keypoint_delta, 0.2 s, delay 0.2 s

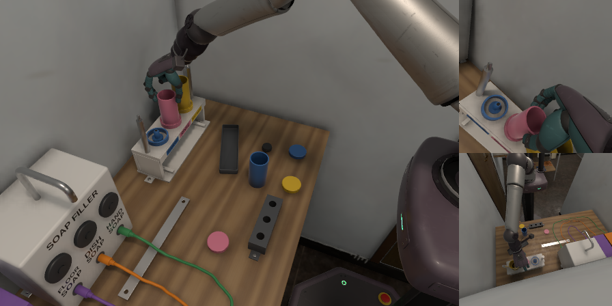R -175 542 714, 0 100 0, -98 0 22, 49, tips 14 13 124, 24 76 125, 6 77 125, -10 43 55, -22 42 51. Base. Camera 735, 0 73 68, 100 0 0

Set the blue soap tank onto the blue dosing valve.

R511457495525499493473499505t501488500i500516500m501514500r500499505l501498505 B500500500
